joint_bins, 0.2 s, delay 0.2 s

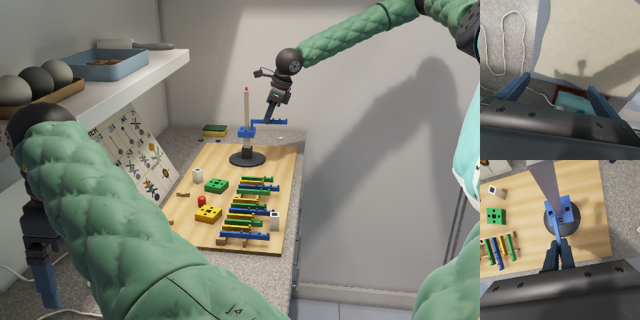R joints 27 96 -48 116 -105 51 31, 601 -639 172, 34 -1 -94, -3 -100 0, 7. L joints 70 50 -68 99 78 -98 46, 808 302 244, 0 0 -100, 0 100 0, 110. Torso joints 873. Base. Camera 488 787 642, 13 -91 -40, -99 -14 -2

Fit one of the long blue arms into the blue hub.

127 128 127 126 128 126 126 0 128 128 128 128 128 128 128 255 128 128 128 128
